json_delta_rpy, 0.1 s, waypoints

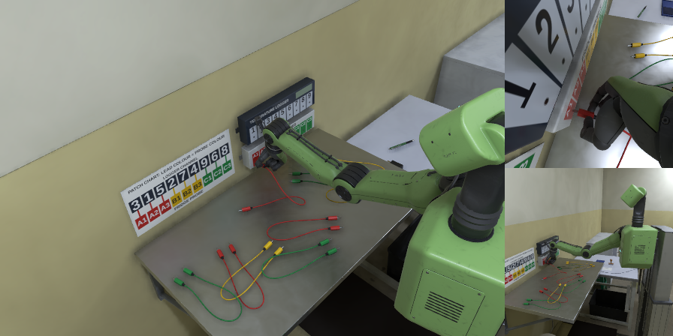R 716 -339 70, 52 35 -78, -23 -82 -52, 1, tips 18 35 106, 19 58 107, 7 45 62, -11 44 55. Base. Camera 45 568 1030, 47 -60 -65, -83 -56 -8

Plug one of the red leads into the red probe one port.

{"arm": {"position": {"x": 0.7, "y": -0.1, "z": -0.3}, "rotation": {"roll": -0.6, "pitch": 0.1, "yaw": -0.1}, "grip": 0.00, "thumb": {"thumb_x": 2.6, "thumb_y": 16.5, "thumb_z": -9.5}, "index": {"index_x": 2.4, "index_y": -15.5, "index_z": -9.4}, "middle": {"middle_x": 0.0, "middle_y": 0.0, "middle_z": 0.1}, "ring": {"ring_x": 0.3, "ring_y": -0.2, "ring_z": 0.3}}}
